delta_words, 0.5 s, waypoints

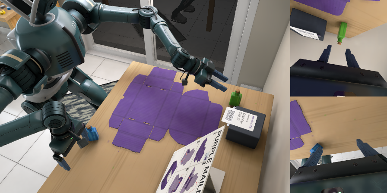R -300 735 421, 0 100 0, -38 0 -93, 110. L 253 735 699, 82 51 -24, 28 1 96, 46. Base. Camera 852, -7 74 66, 100 9 0

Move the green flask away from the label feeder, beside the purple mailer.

R right 0 L right 54 down 40 near 10 cw 1 B500500500
